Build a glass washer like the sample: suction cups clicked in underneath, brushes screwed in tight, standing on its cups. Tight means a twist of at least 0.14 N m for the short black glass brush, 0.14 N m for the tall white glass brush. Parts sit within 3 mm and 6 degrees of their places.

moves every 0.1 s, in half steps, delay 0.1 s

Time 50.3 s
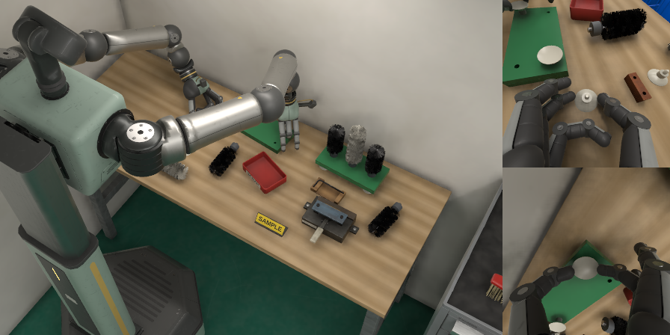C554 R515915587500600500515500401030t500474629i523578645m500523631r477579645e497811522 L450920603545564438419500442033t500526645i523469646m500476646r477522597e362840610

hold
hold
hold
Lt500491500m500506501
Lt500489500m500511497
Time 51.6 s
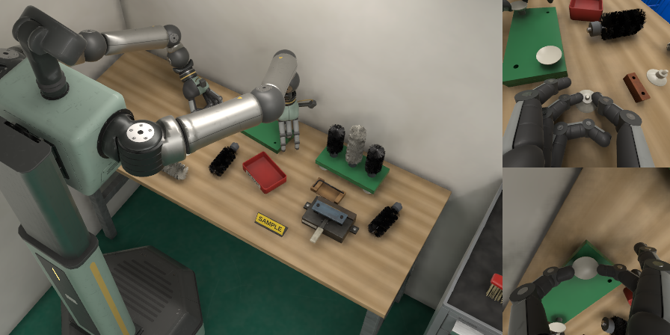C554 R515915587500600500515500401030t500474629i523578645m500522631r477579645e497811522 L450920602545564438419500442011t500516646i523469646m500488644r477522597e361840610

Lt500486494
hold
hold
R497504497 L497494497
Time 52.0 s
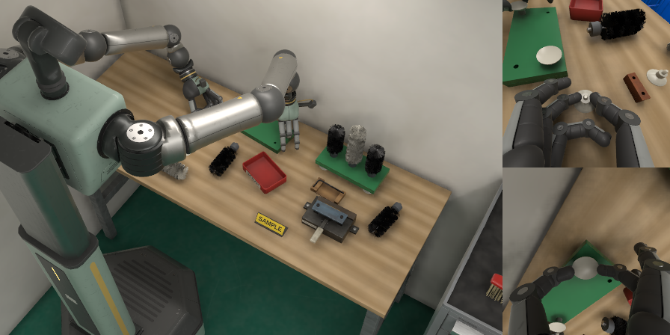C554 R515915587500600500515500401030t500474629i523578645m500522631r477579645e497811522 L450920602545564438419500442010t500514645i523469646m500486644r477522597e361840610

R497510497 L497490497
R497516497 L497482497
R497522497 L497476497
R497528497 L497472500
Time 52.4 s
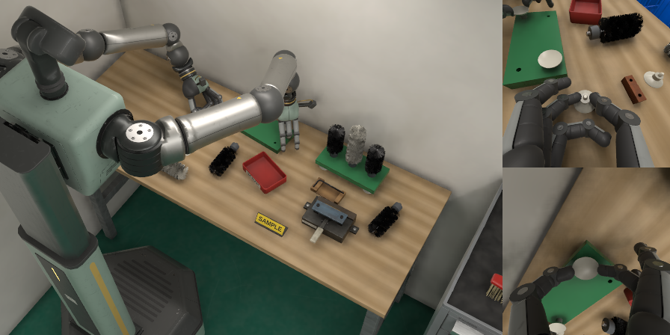C554 R515915587501600501515501401031t500475629i523578645m500523630r477579645e497811522 L450917602545564438419500442010t500513645i523469646m500485644r477522597e360840611

R497532497 L499466498
R498532494 L500464497
R498530494 L500466500
L501470502
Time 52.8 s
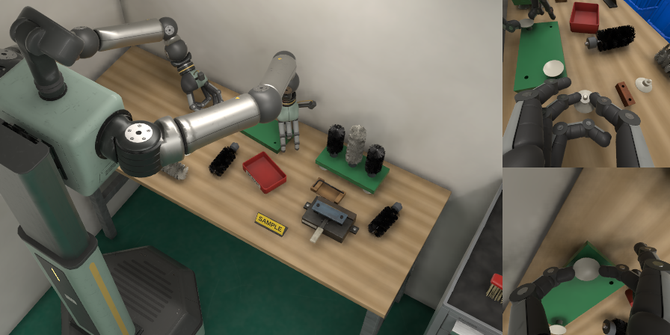C554 R515916587501600501515501401032t500475627i523578645m500525628r477579645e496812523 L449910602545564438419500442010t500513645i523469646m500485644r477522597e357839613

R498526494 L503476500
R498516494 L502482499
R498504494 L500488500e494488508
R498496494 L499492498
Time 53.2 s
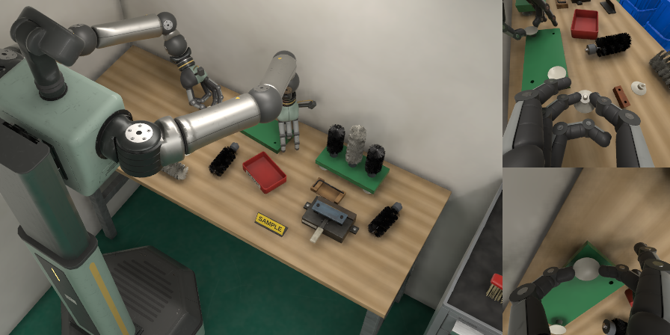C554 R515916587501600500515500401031t500475627i523578645m500524628r477579645e496812523 L450906602545564438419500442010t500513645i523469646m500485644r477522597e355838615

R496492495
R497492497
hold
hold
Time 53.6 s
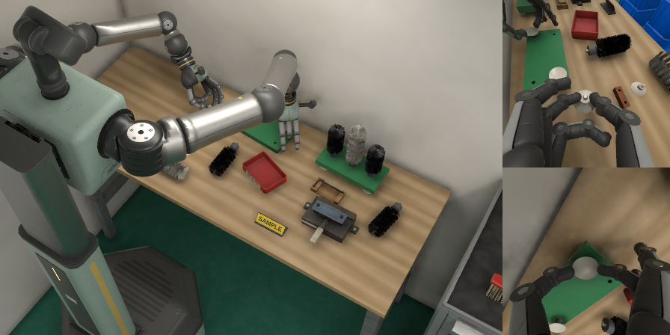C554 R515915587500600500515500401030t500474630i523578645m500523631r477579645e497811522 L450905602545564438419500442010t500513645i523469646m500485644r477522597e353837616

hold
R496496498t500507497m500489495 L497482497502502496500t500502500m500511496
R496498498t500500499m500499500 L498466494505508493500t500504500
R496500498t500499500m500501500 L498460491513522481500
Rt500499500 L501462489523536468500t500500498
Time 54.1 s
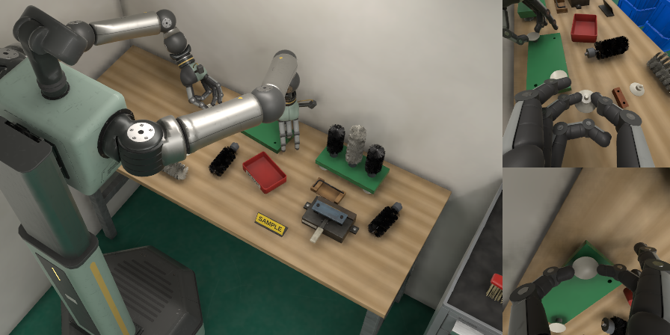C554 R515915587500600500515500401031t500474630i523578645m500522631r477579645e497811522 L450902602545564438417503444012t500517646i523469646m500488644r477522597e352836617

Rt500498500m500502500 L500466487528544462500t500495497
R495494497m500502500 L500470487528546462500t500490496m500507497
R485474491t500495500i500502499m500506500r500502499 L501476486528546462500
R472452484502498506500t500493500i500512494m500508500r500512493 L503476485528546462500
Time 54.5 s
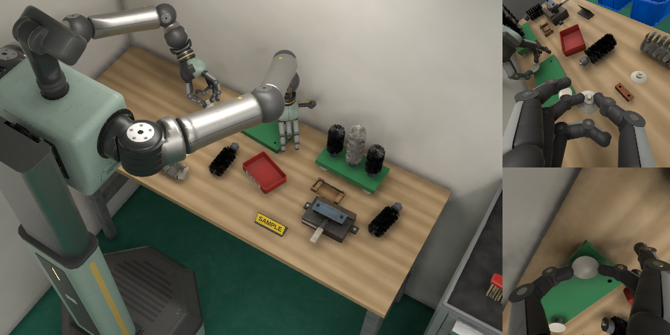C554 R515915587500600500515500401034t500473629i523578645m500524631r477579645e497811522 L450895600543565437410534474011t500519645i523469646m500490643r477522597e351831619

R455438477511498522500t500490505i500514492m500510504r500516490 L500476484528546462500t500497501m500508496
R442434470519496542500i500514492m500508505r500516490 L500476482528544462500m500509496
R437436471523494551500t500495504i500513491r500512492 L502478483528544462500t500497501
R436440472526494554500i500511492r500509493 L502478483528546462500t500495500m500509496
